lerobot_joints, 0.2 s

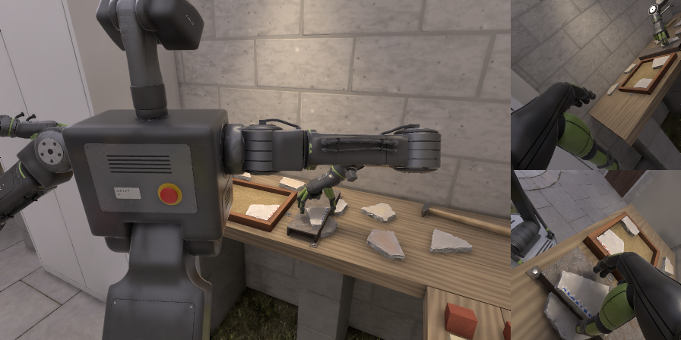R joints 73 90 -96 104 124 -60 -87, 319 -379 70, -1 0 -100, 11 99 0, 82, tips 15 -2 124, 24 95 125, 7 95 125, -10 40 66, -22 39 60. L joints -12 54 60 103 118 -101 -47, 300 438 284, 28 -38 -88, -51 72 -47, 96, tips 15 12 123, 21 -106 124, 4 -106 125, -13 -107 122, -28 -104 102. Torso joints 428. Base. Camera -554 -262 603, 91 9 -41, 9 -100 -2
{"right_j1.pos": 73.4, "right_j2.pos": 89.9, "right_j3.pos": -96.4, "right_j4.pos": 104.1, "right_j5.pos": 124.4, "right_j6.pos": -60.1, "right_j7.pos": -86.7, "right_grip.pos": 86, "right_thumb_x.pos": 14.9, "right_thumb_y.pos": -2.0, "right_thumb_z.pos": 124.3, "right_index_x.pos": 23.8, "right_index_y.pos": 95.5, "right_index_z.pos": 125.3, "right_middle_x.pos": 6.5, "right_middle_y.pos": 95.3, "right_middle_z.pos": 125.4, "right_ring_x.pos": -9.8, "right_ring_y.pos": 40.5, "right_ring_z.pos": 65.8, "right_little_x.pos": -21.5, "right_little_y.pos": 39.1, "right_little_z.pos": 59.7, "left_j1.pos": -11.9, "left_j2.pos": 53.6, "left_j3.pos": 59.6, "left_j4.pos": 102.8, "left_j5.pos": 118.5, "left_j6.pos": -100.6, "left_j7.pos": -47.0, "left_grip.pos": 100, "left_thumb_x.pos": 15.0, "left_thumb_y.pos": 12.0, "left_thumb_z.pos": 123.1, "left_index_x.pos": 21.1, "left_index_y.pos": -105.7, "left_index_z.pos": 124.2, "left_middle_x.pos": 4.0, "left_middle_y.pos": -106.2, "left_middle_z.pos": 125.3, "left_ring_x.pos": -12.6, "left_ring_y.pos": -106.9, "left_ring_z.pos": 121.5, "left_little_x.pos": -28.1, "left_little_y.pos": -104.4, "left_little_z.pos": 102.2, "t1.pos": 427.8, "forward.pos": 0.0, "left.pos": 0.0, "turn_left.pos": 0.0}

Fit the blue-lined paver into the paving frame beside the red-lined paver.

{"right_j1.pos": 72.2, "right_j2.pos": 88.9, "right_j3.pos": -97.2, "right_j4.pos": 103.1, "right_j5.pos": 124.7, "right_j6.pos": -58.4, "right_j7.pos": -88.1, "right_grip.pos": 76, "right_thumb_x.pos": 14.9, "right_thumb_y.pos": 4.0, "right_thumb_z.pos": 124.3, "right_index_x.pos": 23.8, "right_index_y.pos": 90.5, "right_index_z.pos": 125.3, "right_middle_x.pos": 6.6, "right_middle_y.pos": 90.3, "right_middle_z.pos": 125.4, "right_ring_x.pos": -10.6, "right_ring_y.pos": 40.5, "right_ring_z.pos": 65.9, "right_little_x.pos": -20.5, "right_little_y.pos": 39.1, "right_little_z.pos": 59.7, "left_j1.pos": -11.9, "left_j2.pos": 53.6, "left_j3.pos": 59.6, "left_j4.pos": 102.8, "left_j5.pos": 118.5, "left_j6.pos": -100.6, "left_j7.pos": -47.1, "left_grip.pos": 100, "left_thumb_x.pos": 15.0, "left_thumb_y.pos": 11.9, "left_thumb_z.pos": 123.1, "left_index_x.pos": 21.1, "left_index_y.pos": -105.6, "left_index_z.pos": 124.2, "left_middle_x.pos": 4.0, "left_middle_y.pos": -106.2, "left_middle_z.pos": 125.3, "left_ring_x.pos": -12.6, "left_ring_y.pos": -106.9, "left_ring_z.pos": 121.5, "left_little_x.pos": -28.1, "left_little_y.pos": -104.4, "left_little_z.pos": 102.2, "t1.pos": 427.8, "forward.pos": 0.0, "left.pos": 0.0, "turn_left.pos": 0.0}
